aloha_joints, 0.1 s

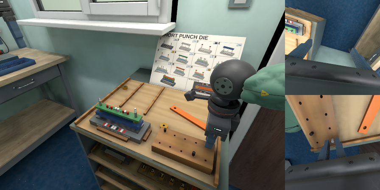R joints 125 53 -123 122 -75 76 -24, 639 -245 67, 0 0 -100, 100 -9 0, 17. L joints -8 128 26 114 130 -87 34, 589 404 324, 0 0 -100, 0 100 0, 110. Torso joints 474. Base. Camera 309 -171 431, 76 32 -56, 37 -93 -3
[-0.141, 2.227, 0.448, 1.987, 2.262, -1.517, 0.599, 1.00, 2.189, 0.927, -2.155, 2.136, -1.301, 1.325, -0.411, 0.16, 0.474, 0.000, 0.000, 0.000]

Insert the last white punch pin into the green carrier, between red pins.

[-0.140, 2.227, 0.448, 1.987, 2.262, -1.517, 0.599, 1.00, 2.183, 0.926, -2.156, 2.136, -1.308, 1.319, -0.410, 0.16, 0.474, 0.000, 0.000, 0.000]
